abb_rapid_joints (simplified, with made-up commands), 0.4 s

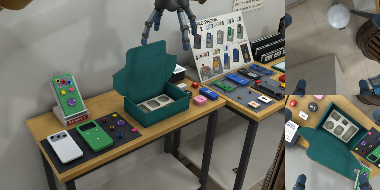R joints -34 64 106 126 121 92 29, 441 -469 1171, 1 -1 -100, 56 83 -1, 195, tips 0 -110 179, 109 0 179, 0 109 179, -109 0 179. L joints 43 53 -80 84 52 -94 126, 731 242 1121, 0 0 -100, 0 -100 0, 195, tips 0 110 179, 110 0 179, 0 -110 179, -110 0 179. Torso joints 684. Camera 3 489 1552, 43 -73 -52, -86 -50 0
T_ROB_R: MoveAbsJ [-34.1,64.0,106.3,125.9,121.1,92.4,29.4], v10, fine, tool0;
T_ROB_R: g_MoveTo 195.4;
T_ROB_R: Set_thumb [0.0,-109.6,178.9];
T_ROB_R: Set_index [109.4,0.0,179.0];
T_ROB_R: Set_middle [0.0,109.4,179.0];
T_ROB_R: Set_ring [-109.4,0.0,179.0];
T_ROB_L: MoveAbsJ [43.2,53.3,-80.1,84.3,52.3,-94.5,126.3], v10, fine, tool0;
T_ROB_L: g_MoveTo 195.4;
T_ROB_L: Set_thumb [0.0,109.7,178.8];
T_ROB_L: Set_index [109.8,0.0,178.8];
T_ROB_L: Set_middle [0.0,-109.8,178.8];
T_ROB_L: Set_ring [-109.8,0.0,178.8];
Set_torso [683.7];

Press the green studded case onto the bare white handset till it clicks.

T_ROB_R: MoveAbsJ [-50.1,71.4,111.8,129.6,118.2,86.0,51.5], v400, fine, tool0;
T_ROB_L: MoveAbsJ [43.2,53.3,-80.1,84.3,52.2,-94.4,126.3], v10, fine, tool0;
